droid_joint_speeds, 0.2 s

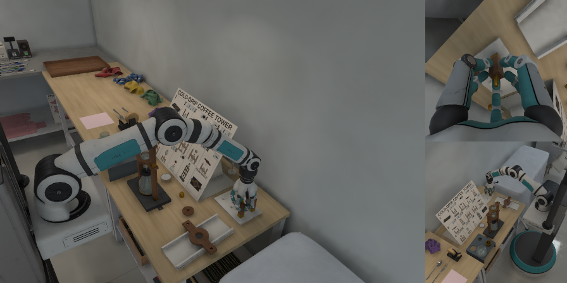R joints 10 65 64 0 51 -101, 728 -111 84, 0 0 -100, -2 100 0, 34, tips 0 -24 147, 24 -8 147, 15 20 147, -15 21 147, -23 -8 147. Torso joints 700. Base. Camera 35 -762 1012, 51 67 -54, 82 -57 6

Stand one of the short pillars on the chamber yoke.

[0.00, 0.01, 0.00, 0.00, -0.01, 0.00, 0.88, 0.000, 0.000, 0.000, 0.000, 0.000, 0.000, -0.007, -0.011, 0.001, 0.010, -0.015, 0.000, 0.000, 0.000, 0.000, 0.000, 0.000, 0.000, 0.00]
